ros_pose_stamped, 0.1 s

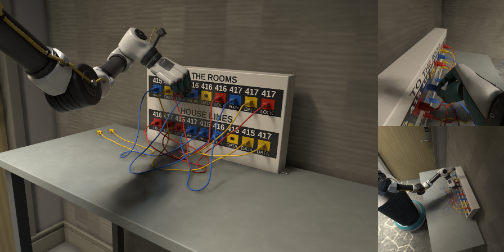R 523 -570 1064, 42 -37 -83, -64 -77 2, 0, tips 14 41 123, 17 53 125, 6 44 68, -10 40 60, -21 40 54. Base. Camera -468 -548 1219, 97 -3 -26, -3 -100 3
pose: {position: {x: 0.5231, y: -0.5703, z: 1.0637}, orientation: {x: 0.899, y: -0.324, z: 0.274, w: 0.108}}
gripper: {position: 0.0000}
thumb: {thumb_x: 0.0140, thumb_y: 0.0411, thumb_z: 0.1227}
index: {index_x: 0.0165, index_y: 0.0525, index_z: 0.1251}
middle: {middle_x: 0.0061, middle_y: 0.0437, middle_z: 0.0678}
ring: {ring_x: -0.0096, ring_y: 0.0401, ring_z: 0.0604}
little: {little_x: -0.0212, little_y: 0.0396, little_z: 0.0544}
base: {forward: 0.0000, left: 0.0000, turn_left: 0.000}

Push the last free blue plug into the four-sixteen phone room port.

pose: {position: {x: 0.5335, y: -0.5736, z: 1.0624}, orientation: {x: 0.899, y: -0.321, z: 0.277, w: 0.106}}
thumb: {thumb_x: 0.0159, thumb_y: 0.0430, thumb_z: 0.1222}
index: {index_x: 0.0182, index_y: 0.0454, index_z: 0.1229}
middle: {middle_x: 0.0061, middle_y: 0.0437, middle_z: 0.0664}
ring: {ring_x: -0.0096, ring_y: 0.0412, ring_z: 0.0590}
little: {little_x: -0.0212, little_y: 0.0406, little_z: 0.0540}
base: {forward: 0.0001, left: -0.0001, turn_left: 0.000}
